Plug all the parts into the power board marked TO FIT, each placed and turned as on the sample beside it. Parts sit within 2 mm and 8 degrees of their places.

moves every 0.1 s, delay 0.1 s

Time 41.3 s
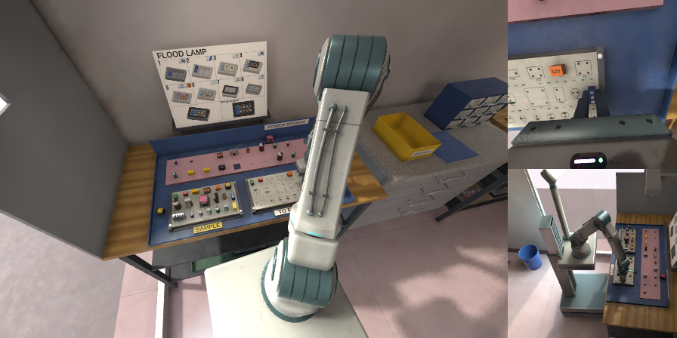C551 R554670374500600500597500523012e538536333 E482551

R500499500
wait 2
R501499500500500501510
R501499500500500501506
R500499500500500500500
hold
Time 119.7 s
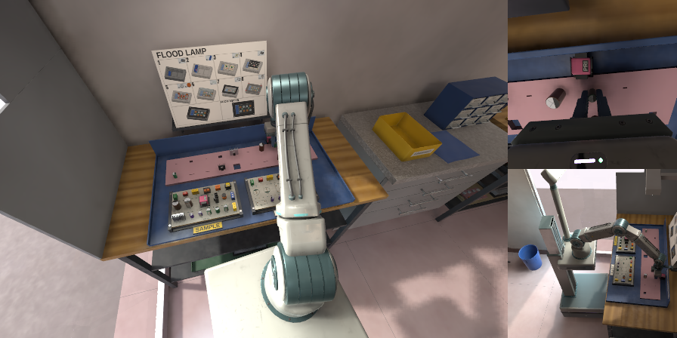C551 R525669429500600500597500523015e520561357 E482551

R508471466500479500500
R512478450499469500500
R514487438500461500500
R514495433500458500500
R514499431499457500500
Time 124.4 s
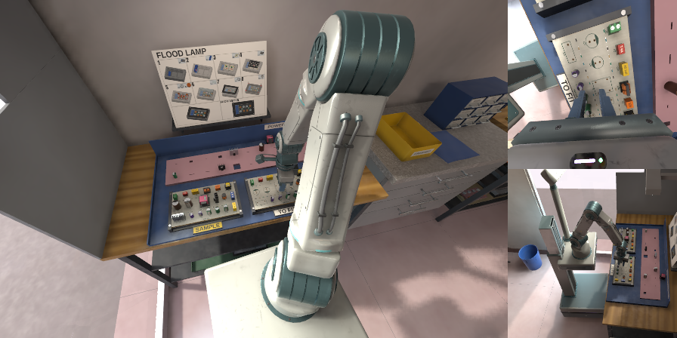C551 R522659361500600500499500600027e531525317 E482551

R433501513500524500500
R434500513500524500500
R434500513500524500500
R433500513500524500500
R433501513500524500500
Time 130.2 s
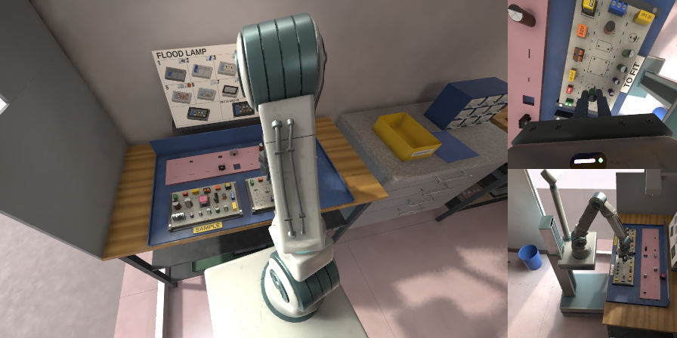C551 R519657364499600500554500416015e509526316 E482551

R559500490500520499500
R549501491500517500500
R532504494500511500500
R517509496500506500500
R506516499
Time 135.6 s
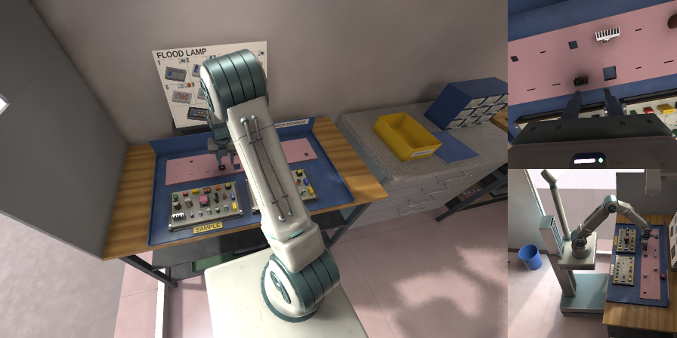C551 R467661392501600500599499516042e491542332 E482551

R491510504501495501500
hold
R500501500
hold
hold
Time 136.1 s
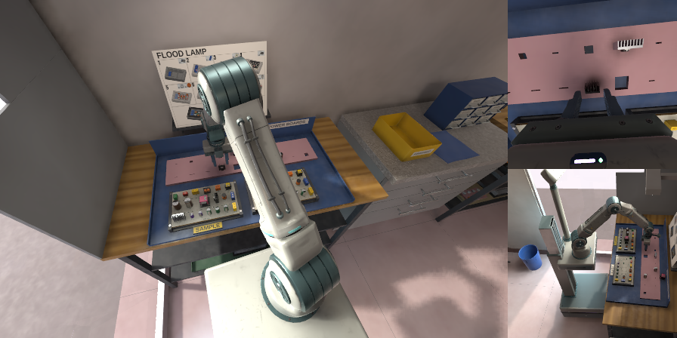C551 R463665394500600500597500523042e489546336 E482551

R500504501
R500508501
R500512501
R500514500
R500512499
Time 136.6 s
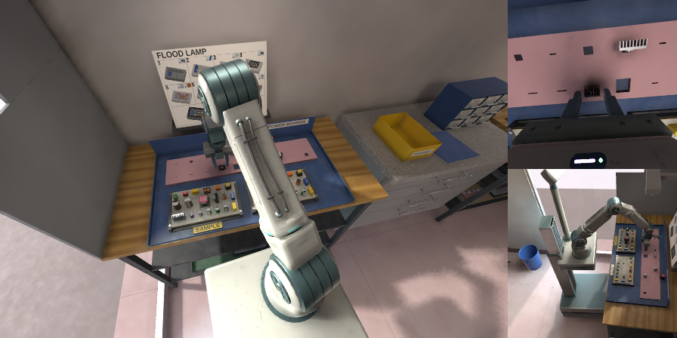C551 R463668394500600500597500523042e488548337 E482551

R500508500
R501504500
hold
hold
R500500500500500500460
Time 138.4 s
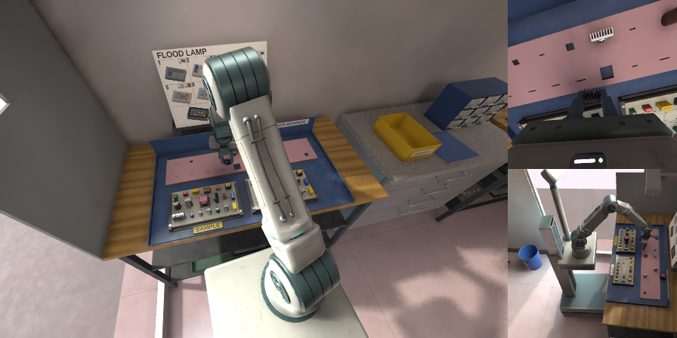C551 R473658391500600500600500502029e493540331 E482551

R562499480500538500500
R563499480500538500500
R563500479500538499500
R562499479500538499500
R562500480499538499500
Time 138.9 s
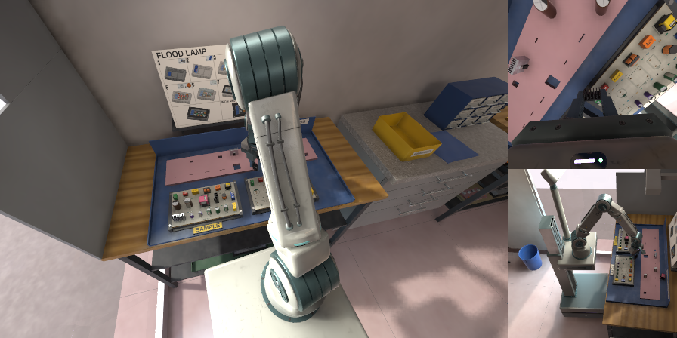C551 R505656381500600500580501440029e504531324 E482551

R561500480499537500500
R554500482500533500500
R544500485500527499500
R527504491500517499500
R514510496500509500500
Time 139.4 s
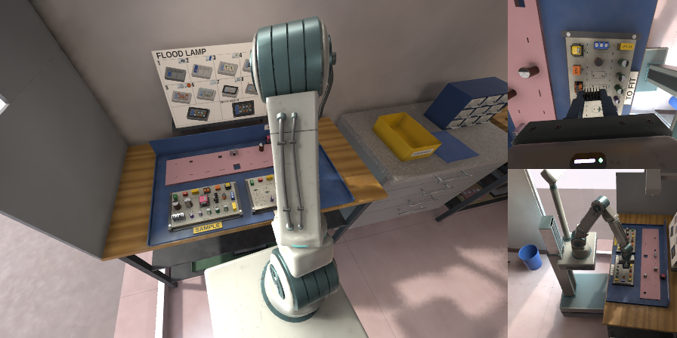C551 R533657372500600500531500405029e512529322 E482551

R505516499
R502519500
R500518499
R501514500
R501508500
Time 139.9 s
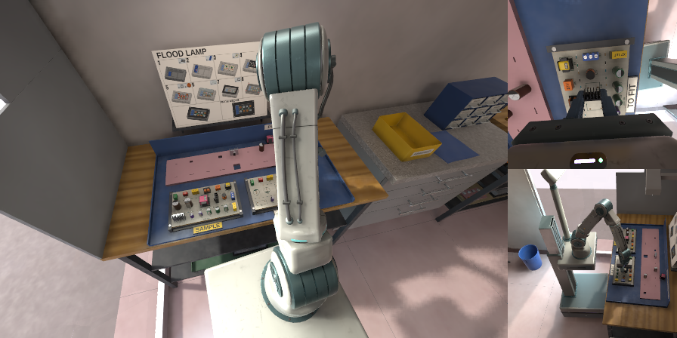C551 R537664370500600500523500403029e515532328 E482551

hold
hold
hold
R500500499
R501501499
R501504499
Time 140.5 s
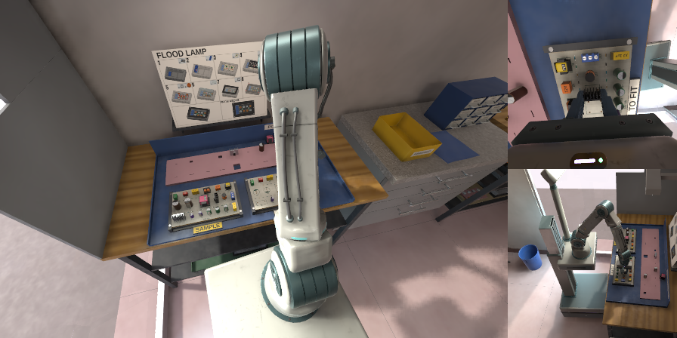C551 R537666370500600500524500403029e515533330 E482551

R501506500
R500509500
R500510500
hold
hold
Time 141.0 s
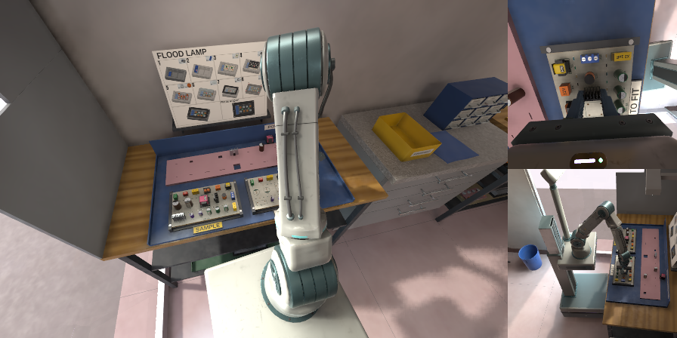C551 R537668371500600501524501403029e516534332 E482551

R500503500
R500500500
R500499499
hold
hold
R500499500500501500510
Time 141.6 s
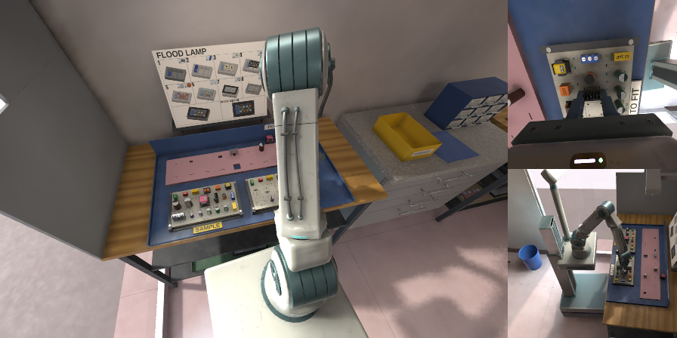C551 R537668370500600500524500403029e516534331 E482551

R500499500500501500505
hold
hold
R500496500
R500489500
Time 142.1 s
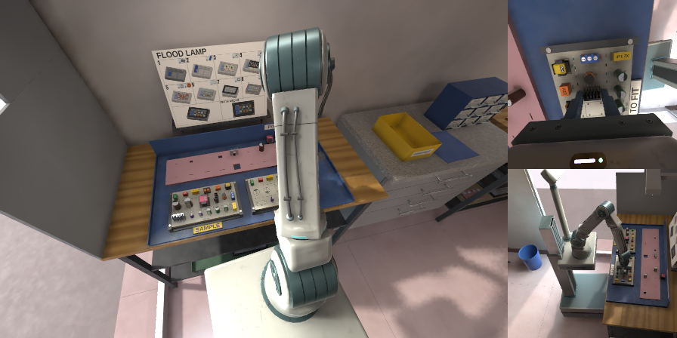C551 R537668370500600500523500403034e516534331 E482551

R500482501500499499500
R500478503500498499500
R497481513500492498512
R493489528500482497500
R489496546502471494500
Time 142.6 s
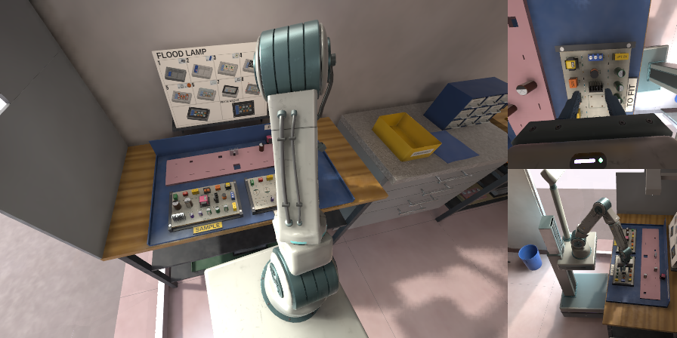C551 R537659374502600501530500405046e513531326 E482551

R486500560503463493500
R484500568505459493500
R483500571506457493500
R482500571508457494500
R481500571509457495500
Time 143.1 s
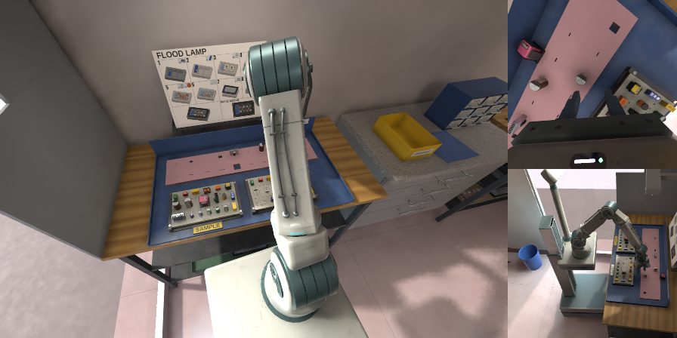C551 R529659405510599512583498445046e509538336 E482551

R481500570509458497500
R482500566509460498500
R486503553508468500500
R491509534506479500500
R495513518503489501500
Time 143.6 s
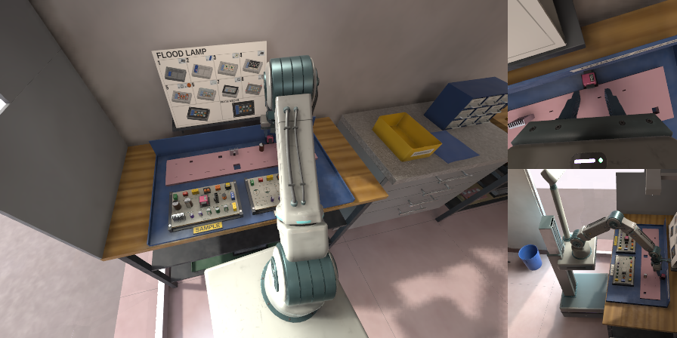C551 R520659437500595530600498507046e517550348 E482551

R497514507
R500510502501499500500
R501505499
hold
hold
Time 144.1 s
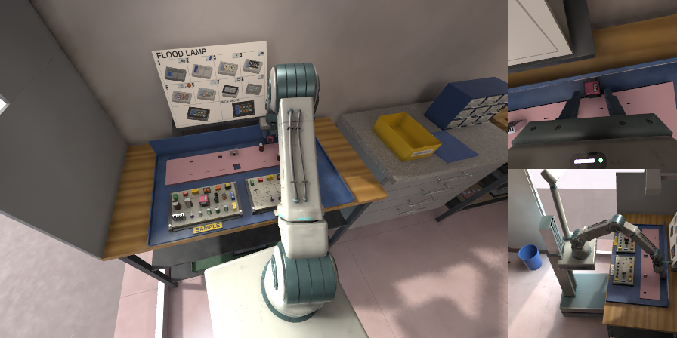C551 R519664439498595532599497514046e520554352 E482551

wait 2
Re497501499
hold
R500499500e498504497
Re500505496
Re500506495
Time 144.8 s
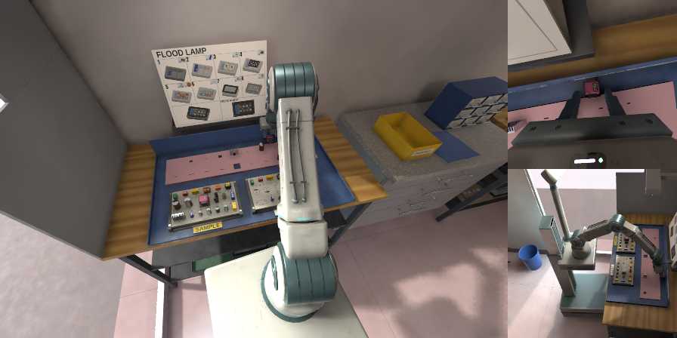C551 R519663439498595532599497513046e519554352 E482551

Re500506495
Re500508495
Re500509494
Re500510493
R499499500e500511493
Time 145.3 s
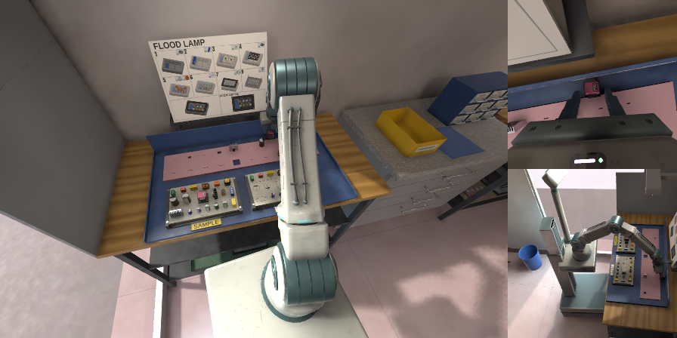C551 R519656439498595532599497513046e519550349 E482551

Re499512493
Re499512492
Re500513492
Re500514492
Re500515492
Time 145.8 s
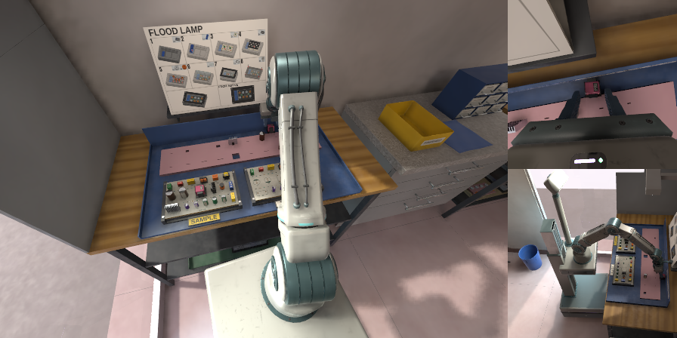C551 R519645439498595532599497513046e519546345 E482551

Re500516493
Re501516493
Re501516493
Re500516493
Re500516494
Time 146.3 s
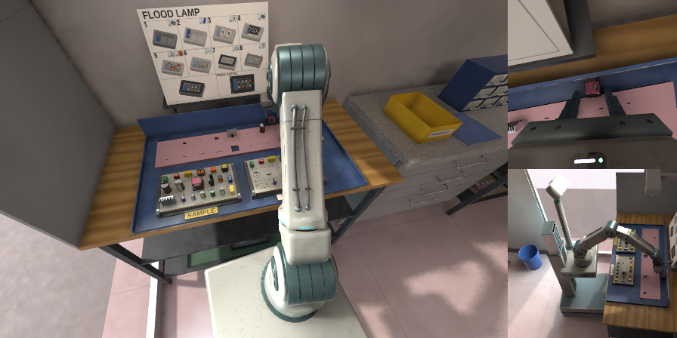C551 R519633439498595532599497513046e519542341 E482551

Re500517494
Re500518494
Re500518494
Re501517495
R500500501e501515497
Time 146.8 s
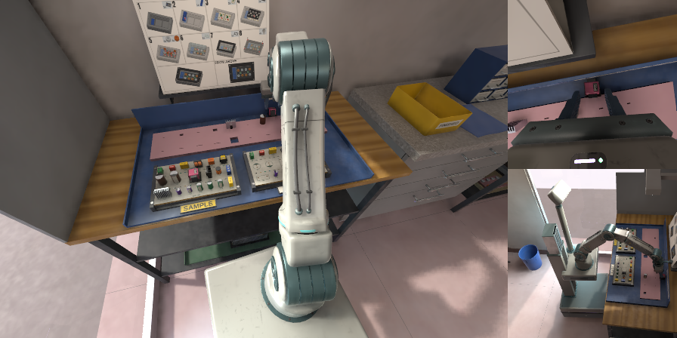C551 R519622439498595532599497513046e519539338 E482551

Re500513497
Re500512498
Re500510498
R500501500e500508499
Re500506499
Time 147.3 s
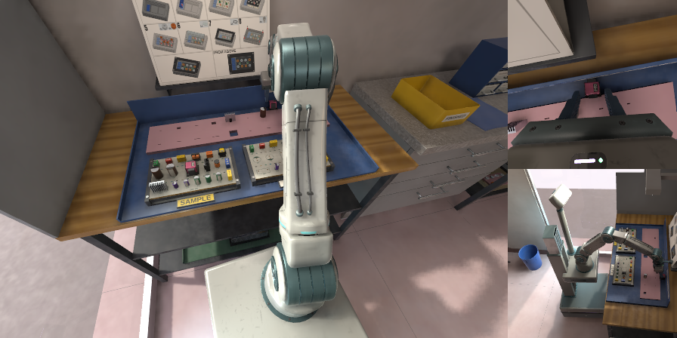C551 R519613440498595532599497513046e520537336 E482551

hold
hold
hold
hold
R500506501499499500500
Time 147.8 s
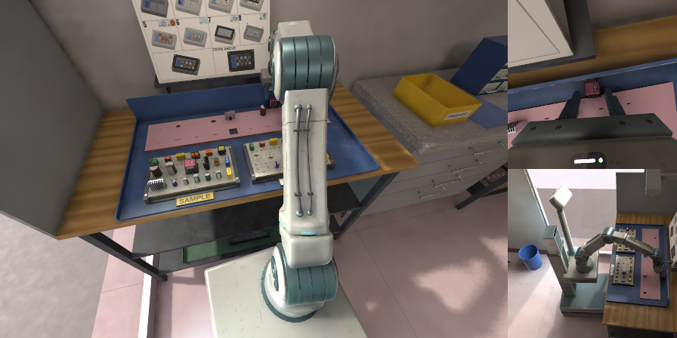C551 R519612439498595532599497513046e520537336 E482551

R500511502
R500516504499499500500
R500516505
R500514505
R500511503
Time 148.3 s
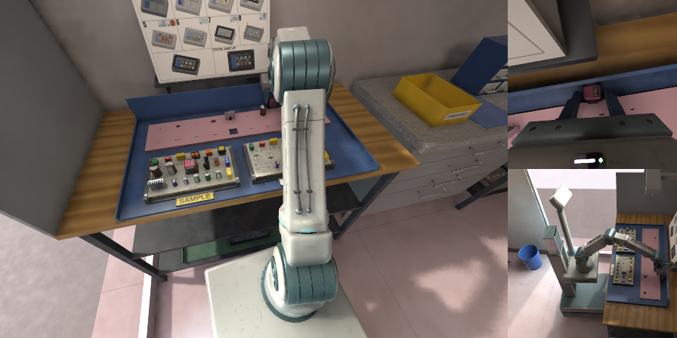C551 R519618441498595530599497515046e520539338 E482551

hold
hold
R500500500
R500500500500500500460
R500500500500500500460
R500500500500500500460
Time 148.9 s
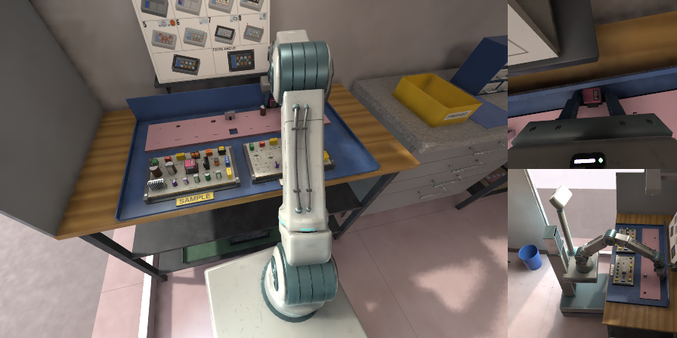C551 R519620442498595530599497515045e520540340 E482551

R500500500500500500490
R500500500500500500490
R500500500500500500490
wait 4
R500493500
R500484500
R500472499
R500467497
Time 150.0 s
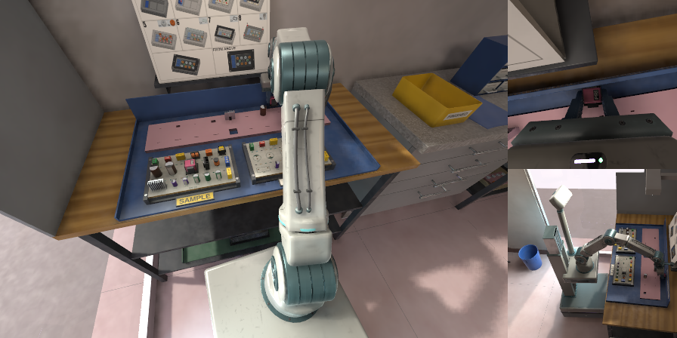C551 R519616442498595530599497515032e520540339 E482551

R501468486502499501500
R503472472503499501500
R505481454505498502500
R505491442506498502500
R506497435507498502500
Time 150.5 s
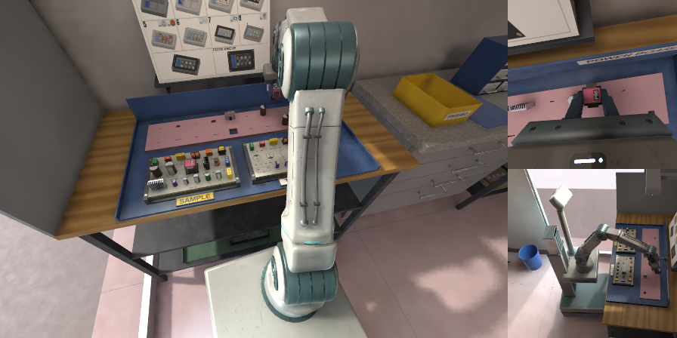C551 R520603428495593536599498517032e522530325 E482551

R506498433507498502500
R507499433507498502500
R507499433507498502500
R506499433507498502500
R506499435506497502500
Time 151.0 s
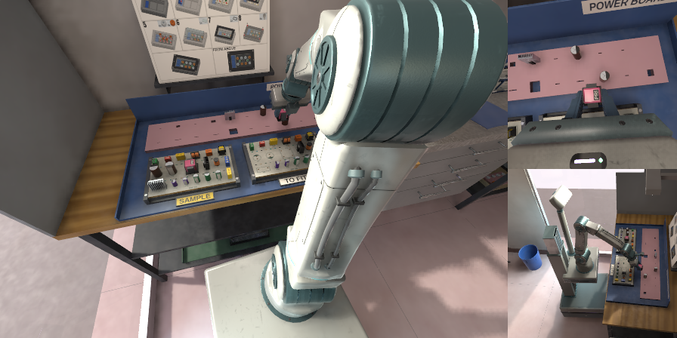C551 R524602394491587548598499520032e525517290 E482551

R504499440506497502500
R503500448505498502500
R502505465503499501500
R502511482
R501519495500500500500
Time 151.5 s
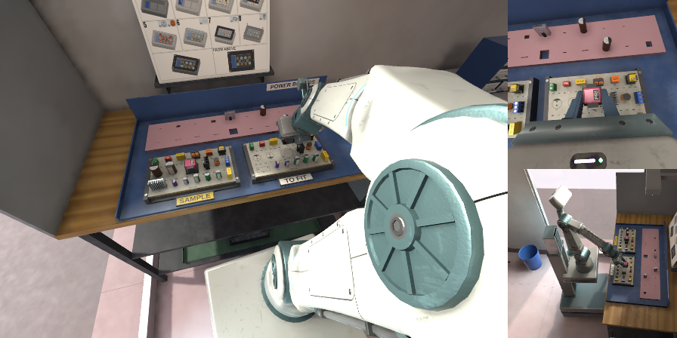C551 R526603369487582556597500523032e527518259 E482551

R500522498
R501520500
R501515500
R501508500
hold
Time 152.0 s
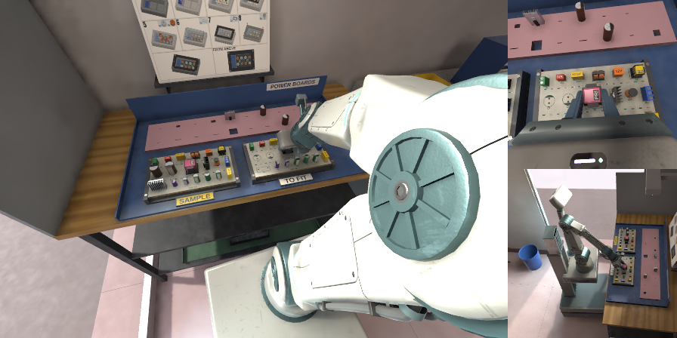C551 R526613368487582556597500523032e529517262 E482551

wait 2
R500501500
R500502500499500500500
R500502499497500499500
R501501499496500499500
R501500499497500499500
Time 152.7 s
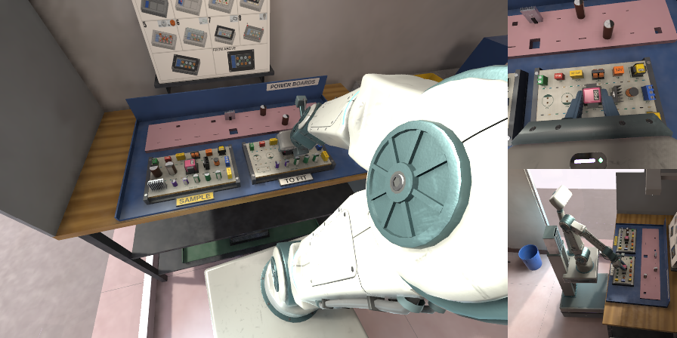C551 R526614368487583554597500523032e529517263 E482551

R501500499498500499500
hold
hold
hold
hold
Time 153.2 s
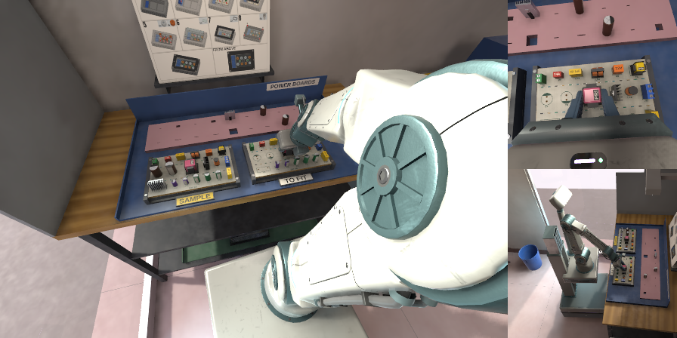C551 R526614368488585552597499523032e528517264 E482551

R500501500499501500500
R500503500
R500506500
R500510500
R500514500
R500514500
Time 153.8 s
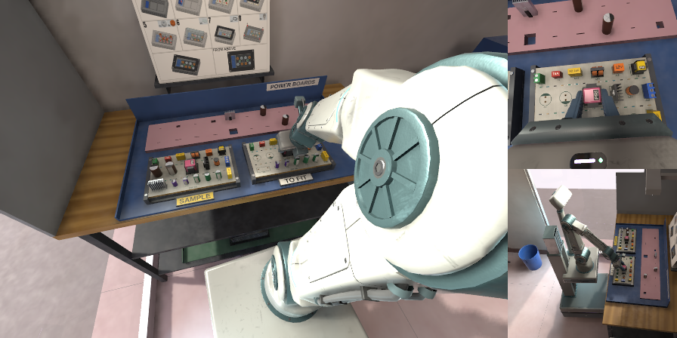C551 R527615368489585552597499522032e528516266 E482551

R500511500
R500505500499500500500
R500500500
R500499500
hold
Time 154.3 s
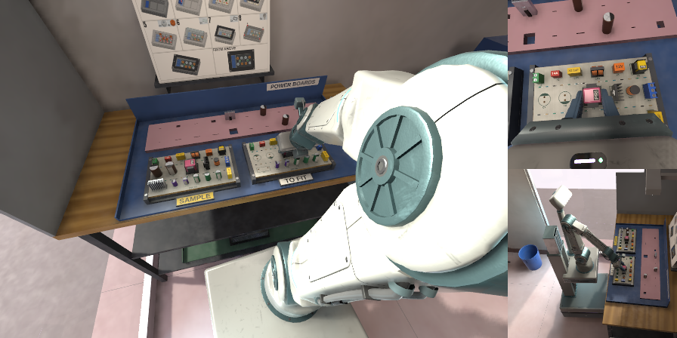C551 R527616368489585552597499522032e528516265 E482551

hold
R500499500499500500510
R500499500499500500506
hold
hold
R500497499
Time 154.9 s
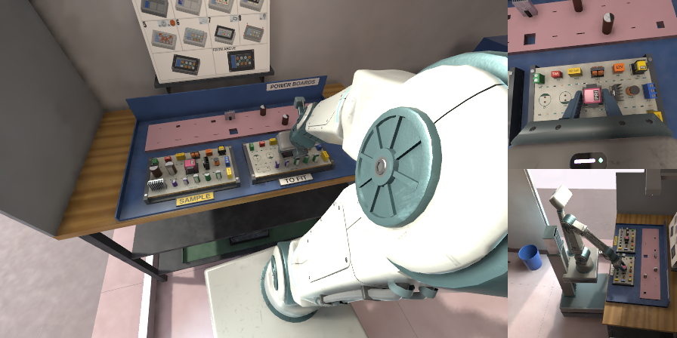C551 R526615368489585552597499522038e528516265 E482551

R500490499
R500482500
R500476501
R494479506498500500513
R486486514496500499500
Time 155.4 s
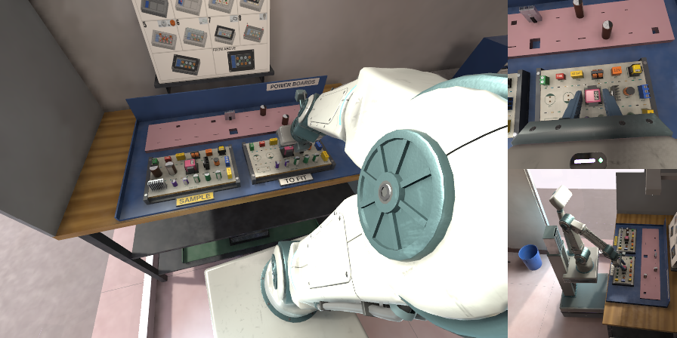C551 R526609368489585551597499522038e527517261 E482551

R474495526492500498500
R463499537489500498500
R455502544486500497500
R452503546485499497500
R452502546486500497500
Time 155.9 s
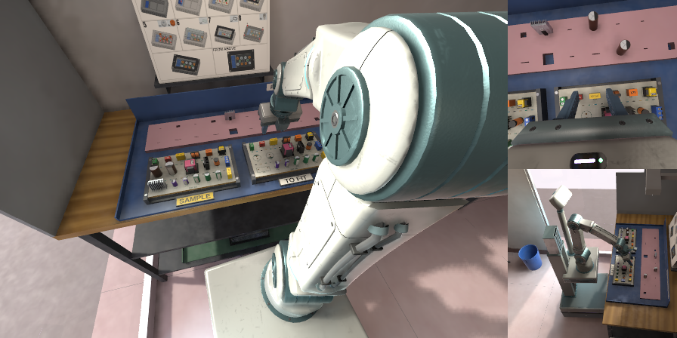C551 R512605382492592537597499522051e524516280 E482551

R452502547486500497500
R452502547486500497500
R452501547486500497500
R456503543487500498500
R462509537489499498500
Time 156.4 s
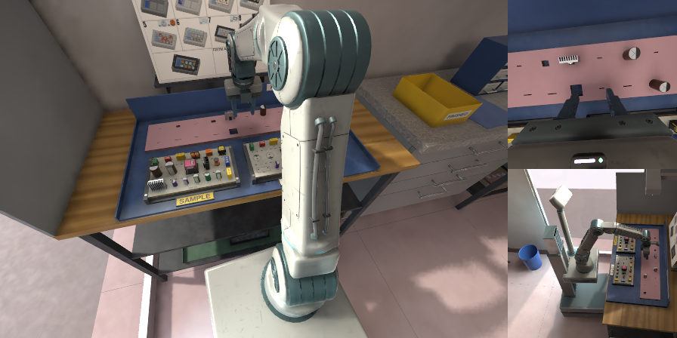C551 R487606405498599512597499523051e517526318 E482551

R473513527493499499500
R485512515497500500500
R494508505499500500500
R499504501
hold
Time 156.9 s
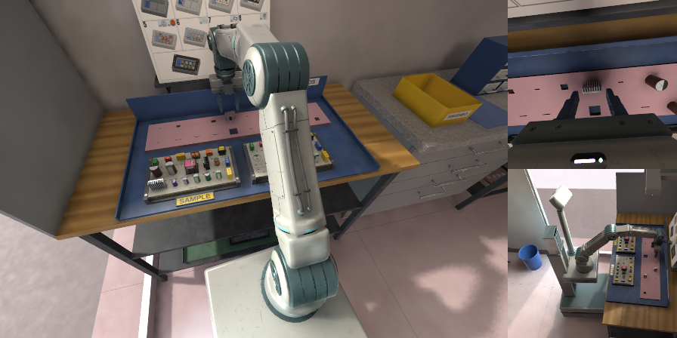C551 R475611417500600500597500523051e509540337 E482551

hold
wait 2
R501503500
R501507500
R501512500
R500513500
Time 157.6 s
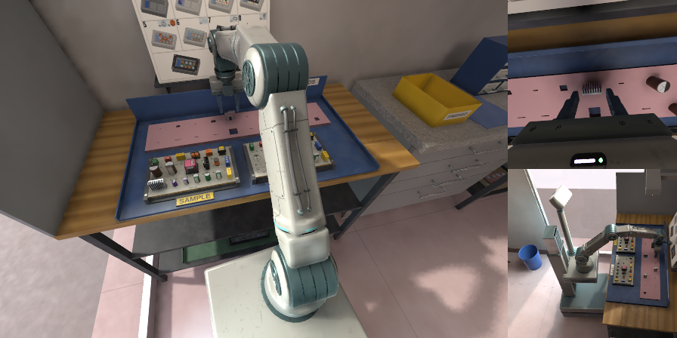C551 R475613417500600500597500523051e509540337 E482551

R500512500
R500508500
hold
hold
R500500500
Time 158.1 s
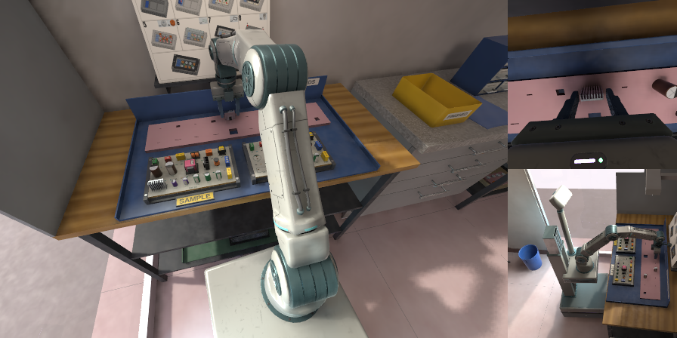C551 R475618417500600500597500523051e508541338 E482551

R500500500500500500460
R500500500500500500460
R500500500500500500460
R500500500500500500490
R500500500500500500490
R500500500500500500490
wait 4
R500493500
R500486499500501500500
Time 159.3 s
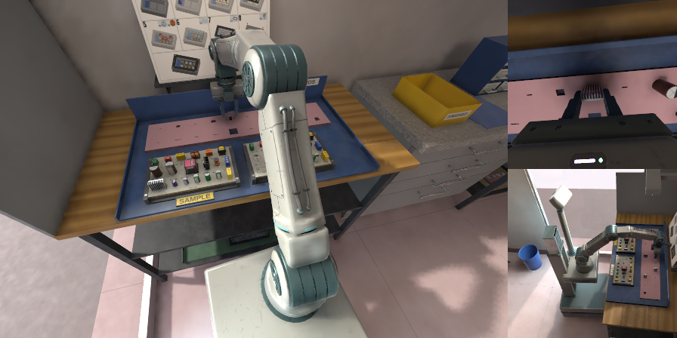C551 R475618417500600500597500523039e508541338 E482551

R501477497500504500500
R503472493500509500500
R508473485500521500500
R512480475500533500500
R514489468500542500500
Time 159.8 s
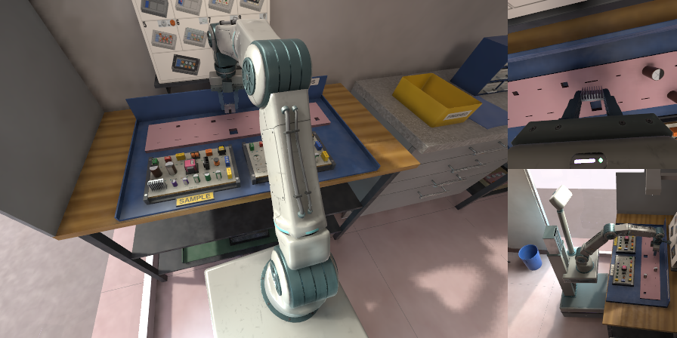C551 R477607414500600500600500509039e509537333 E482551

R515495465500546500500
R516499464499548499500
R517500464499549499500
R516500464500549500500
R517499464500548500500
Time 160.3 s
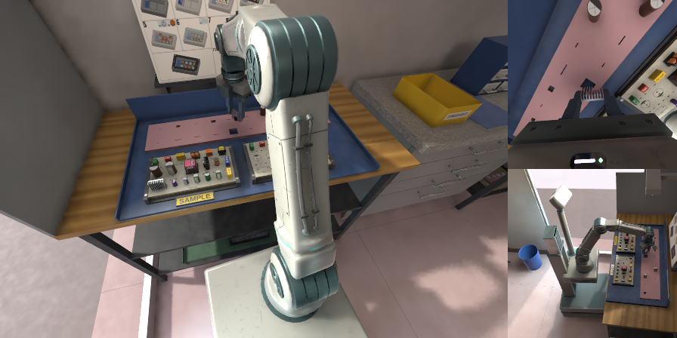C551 R485605397500600500575500434039e511526316 E482551

R516499463500548500500
R516499464499549499500
R516499464499549499500
R517500464499549499500
R517500464500549500500
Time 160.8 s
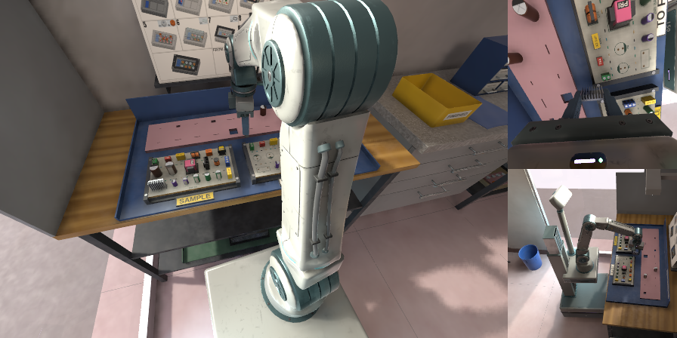C551 R493605378500600500499500400039e516519298 E482551

R516499464500549500500
R516499464500548500500
R515499466499546499500
R511499476499533499500
R506500487499518500500
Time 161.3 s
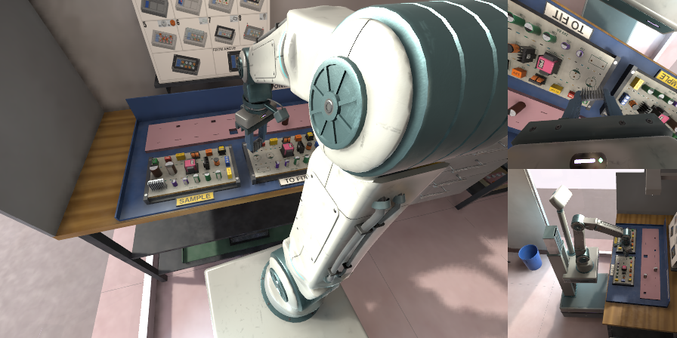C551 R502605360500600500425500434039e525516281 E482551

R503500494500509500500
R502500495500507500500
R502500494500507500500
R502500494500508500500
R502499494500508500500e499502492
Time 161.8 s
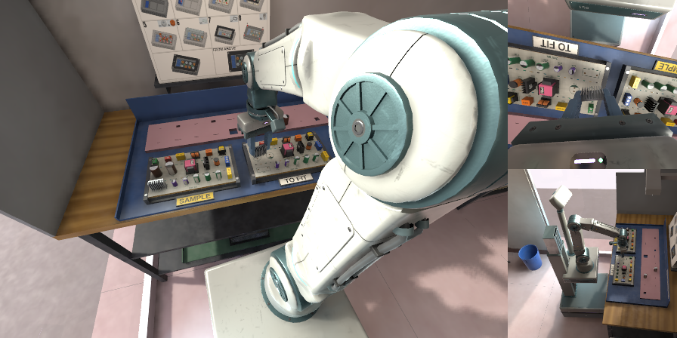C551 R504605355500600500412500453039e527516276 E482551

R502499495500507500500e493502491
R503500494500507500500e488501490
R503499494500508500500e485500490
R502500494500508500500e482501490
R503503493500510500500e479502489
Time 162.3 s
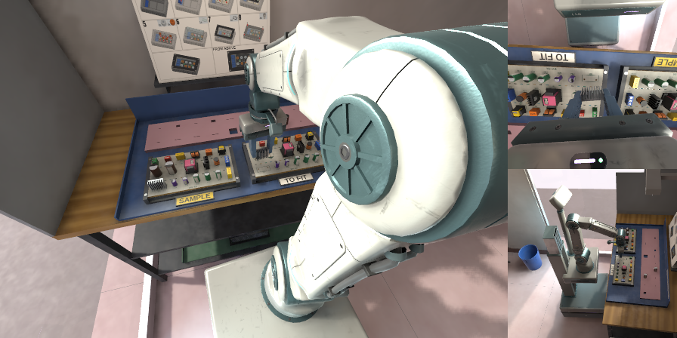C551 R505604352500600500406500465039e523516272 E482551

R503507493500510500500e479502491
R503513495e487501498
R501517499500502500500e495500505
R501516500e500500507
R501512501e501500506
